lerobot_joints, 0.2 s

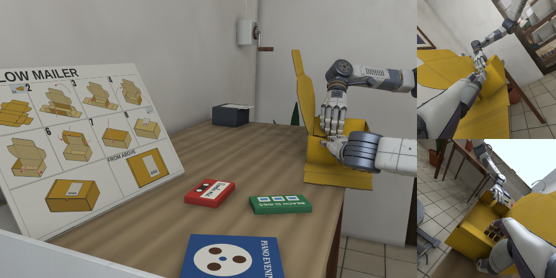R joints 58 34 -56 77 100 -75 -64, 577 -114 823, 1 14 -99, -8 99 13, 55, tips 15 14 124, 21 83 125, 4 84 125, -13 82 122, -27 79 109. L joints 32 52 -46 91 126 -47 -78, 527 163 781, 15 -52 -84, -24 81 -54, 29, tips 55 -104 74, 30 -142 98, 4 -153 102, -18 -143 99, -40 -121 88. Torso joints 612. Base. Camera 483 1091 1079, 40 -89 -24, -91 -41 0
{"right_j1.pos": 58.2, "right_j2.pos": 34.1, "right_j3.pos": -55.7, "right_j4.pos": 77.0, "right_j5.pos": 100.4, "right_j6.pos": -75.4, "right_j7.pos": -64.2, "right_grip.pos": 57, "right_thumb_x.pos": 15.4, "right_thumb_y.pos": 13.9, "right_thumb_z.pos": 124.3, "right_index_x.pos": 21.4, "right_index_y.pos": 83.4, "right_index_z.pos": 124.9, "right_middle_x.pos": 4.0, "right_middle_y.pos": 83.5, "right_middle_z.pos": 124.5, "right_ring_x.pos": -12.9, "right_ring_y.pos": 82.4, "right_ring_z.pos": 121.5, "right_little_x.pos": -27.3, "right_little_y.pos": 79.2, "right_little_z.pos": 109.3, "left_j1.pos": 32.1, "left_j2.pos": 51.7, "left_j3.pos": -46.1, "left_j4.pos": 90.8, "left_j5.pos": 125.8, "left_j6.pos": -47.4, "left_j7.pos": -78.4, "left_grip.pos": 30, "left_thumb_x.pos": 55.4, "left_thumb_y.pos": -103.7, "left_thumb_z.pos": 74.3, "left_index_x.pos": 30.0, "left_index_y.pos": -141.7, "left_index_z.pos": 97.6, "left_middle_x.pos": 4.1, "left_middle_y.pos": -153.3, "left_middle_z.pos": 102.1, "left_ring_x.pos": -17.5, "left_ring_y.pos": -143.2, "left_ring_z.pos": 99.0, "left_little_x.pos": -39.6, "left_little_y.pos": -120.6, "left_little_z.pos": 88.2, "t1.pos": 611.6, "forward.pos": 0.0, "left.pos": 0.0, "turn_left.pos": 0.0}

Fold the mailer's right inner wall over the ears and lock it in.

{"right_j1.pos": 58.1, "right_j2.pos": 33.9, "right_j3.pos": -56.2, "right_j4.pos": 76.0, "right_j5.pos": 100.1, "right_j6.pos": -75.8, "right_j7.pos": -64.5, "right_grip.pos": 41, "right_thumb_x.pos": 15.0, "right_thumb_y.pos": 14.8, "right_thumb_z.pos": 124.2, "right_index_x.pos": 20.8, "right_index_y.pos": 78.3, "right_index_z.pos": 125.2, "right_middle_x.pos": 3.8, "right_middle_y.pos": 80.0, "right_middle_z.pos": 124.5, "right_ring_x.pos": -12.8, "right_ring_y.pos": 82.6, "right_ring_z.pos": 121.6, "right_little_x.pos": -27.3, "right_little_y.pos": 79.0, "right_little_z.pos": 109.4, "left_j1.pos": 32.6, "left_j2.pos": 51.8, "left_j3.pos": -46.8, "left_j4.pos": 90.8, "left_j5.pos": 124.8, "left_j6.pos": -47.3, "left_j7.pos": -77.5, "left_grip.pos": 30, "left_thumb_x.pos": 55.4, "left_thumb_y.pos": -103.7, "left_thumb_z.pos": 74.4, "left_index_x.pos": 29.0, "left_index_y.pos": -142.7, "left_index_z.pos": 96.6, "left_middle_x.pos": 4.2, "left_middle_y.pos": -152.6, "left_middle_z.pos": 102.4, "left_ring_x.pos": -17.5, "left_ring_y.pos": -142.2, "left_ring_z.pos": 101.0, "left_little_x.pos": -40.2, "left_little_y.pos": -122.8, "left_little_z.pos": 85.2, "t1.pos": 611.5, "forward.pos": 0.1, "left.pos": 0.0, "turn_left.pos": 0.0}
